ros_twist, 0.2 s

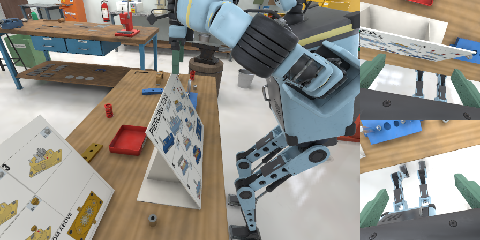R 332 -153 1187, 0 0 -100, 0 -100 0, 110. L 496 222 1163, -1 0 -100, 0 -100 0, 110. Base. Camera 416 872 1380, 8 -83 -56, -99 -13 5

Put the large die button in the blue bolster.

right_twist: {linear: {x: 0.000, y: 0.000, z: 0.000}, angular: {x: 0.00, y: 0.00, z: 0.00}}
right_gripper: {position: 0.110}
left_twist: {linear: {x: 0.000, y: 0.000, z: 0.000}, angular: {x: 0.00, y: 0.00, z: 0.00}}
left_gripper: {position: 0.110}
cmd_vel: {linear: {x: -0.014, y: -0.053}, angular: {z: -0.01}}
